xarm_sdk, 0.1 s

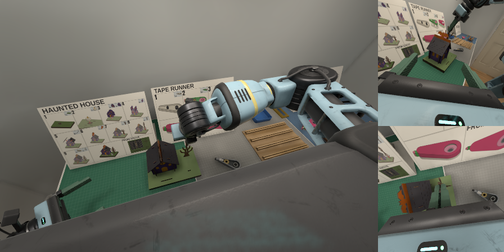R 409 -100 184, 42 -1 -91, -1 -100 0, 3. L 286 238 160, 45 -88 -14, -89 -46 -1, 109. Base. Camera 97 -22 623, 62 -18 -76, -28 -96 0
right.set_servo_cartesian([409.2, -99.8, 184.4, 179.7, -25.1, -0.4])
right.set_gripper_position(21)
left.set_servo_cartesian([286.3, 237.9, 160.4, -175.6, -82.1, -67.2])
left.set_gripper_position(846)
base.move(0.0, 0.0, 0.0)

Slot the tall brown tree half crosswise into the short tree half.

right.set_servo_cartesian([409.0, -100.0, 174.1, 179.7, -25.1, -0.4])
right.set_gripper_position(4)
left.set_servo_cartesian([286.2, 238.1, 160.6, -175.6, -82.1, -67.2])
